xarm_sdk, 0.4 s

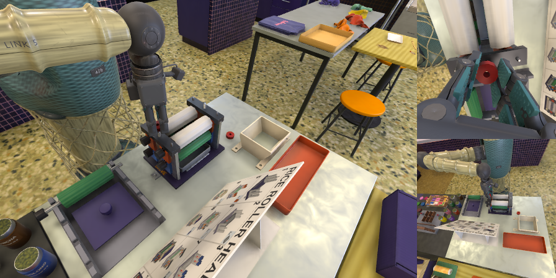R 609 -135 1056, 0 0 -100, 77 -63 0, 27. Base. Camera 914 -418 1432, -32 60 -73, 86 51 5
arm.set_servo_cartesian([609.3, -134.8, 1056.5, -179.9, 0.2, 50.7])
arm.set_gripper_position(204)
base.move(0.0, 0.0, 0.0)

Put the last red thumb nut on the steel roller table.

arm.set_servo_cartesian([609.5, -134.3, 1060.8, -180.2, 0.6, 12.6])
arm.set_gripper_position(0)
